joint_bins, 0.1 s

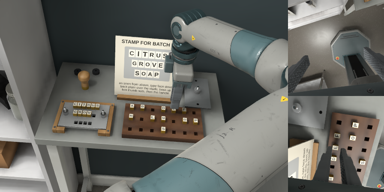R joints 108 49 -116 97 -80 76 -55, 626 -343 967, 0 0 -100, -99 -14 0, 19. L joints -31 140 75 132 139 -82 82, 330 160 1233, 0 0 -100, 0 -100 0, 128. Torso joints 710. Camera 6 -332 1611, 69 9 -72, 19 -98 6

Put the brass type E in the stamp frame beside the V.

126 128 128 128 126 126 128 38 128 128 128 128 128 128 128 255 128
